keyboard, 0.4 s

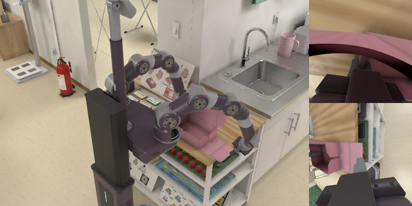R 442 1323 1462, -15 80 59, 70 50 -51, 0. L 144 1360 1776, 1 100 1, 67 0 -74, 13. Base. Camera 1393, -1 57 82, 100 1 0

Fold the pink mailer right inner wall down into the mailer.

R> a1 f16 w1 L> r1 w1 k2 l2 x7
